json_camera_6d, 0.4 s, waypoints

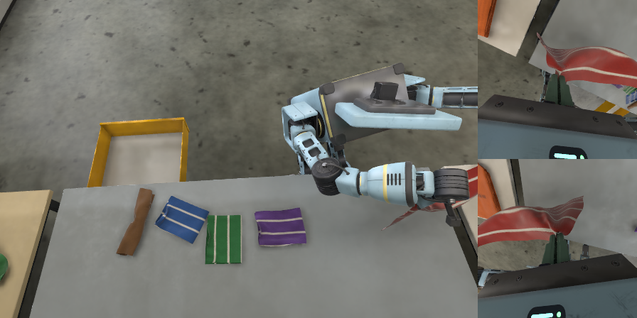R 590 126 843, 31 30 90, -87 47 14, 2. L 881 7 889, -17 49 86, -90 27 -33, 2. Base. Camera 2000, -5 -45 -89
{"right": {"position": [0.590, 0.126, 0.843], "rotation": [0.386, 0.829, -0.404, -0.870, 0.473, 0.139], "gripper": 0.002}, "left": {"position": [0.881, 0.007, 0.889], "rotation": [0.393, 0.831, -0.394, -0.904, 0.272, -0.329], "gripper": 0.002}, "base": [0.000, 0.000, 0.000]}

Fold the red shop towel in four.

{"right": {"position": [0.587, 0.104, 0.843], "rotation": [0.291, 0.873, -0.392, -0.897, 0.392, 0.205], "gripper": 0.000}, "left": {"position": [0.889, 0.012, 0.875], "rotation": [0.286, 0.873, -0.395, -0.939, 0.173, -0.297], "gripper": 0.000}, "base": [0.000, 0.000, 0.000]}
